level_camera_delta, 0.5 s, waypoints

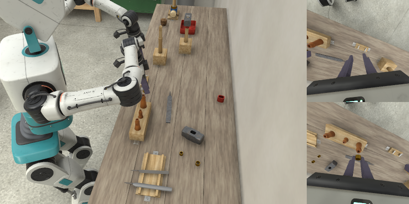R -37 870 997, 24 97 3, -10 0 99, 22. L -69 855 1208, 16 98 6, -35 0 94, 39. Base. Camera 1813, 0 69 72, 100 0 0

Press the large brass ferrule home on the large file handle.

R493513499500500500494 L500500500500500500500 B500500500
